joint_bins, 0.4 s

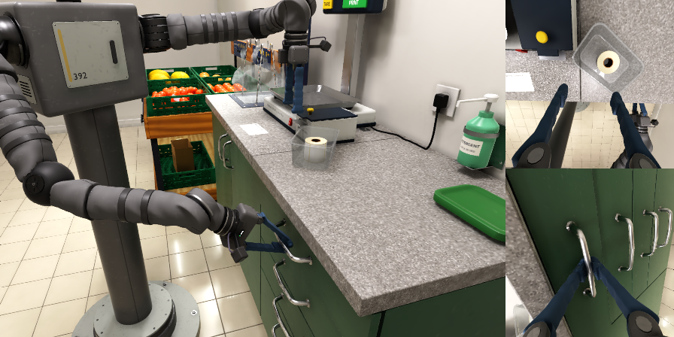R joints 37 4 -43 60 -133 42 -140, 677 105 27, 47 69 -55, -31 -45 -84, 0. L joints 97 60 -88 100 -126 120 -132, 520 356 306, 0 0 -100, 75 -66 0, 90. Camera 1036 -451 544, -58 70 -42, 77 64 -1

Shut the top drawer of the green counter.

129 127 127 127 127 128 129 1 128 128 128 128 128 128 128 184
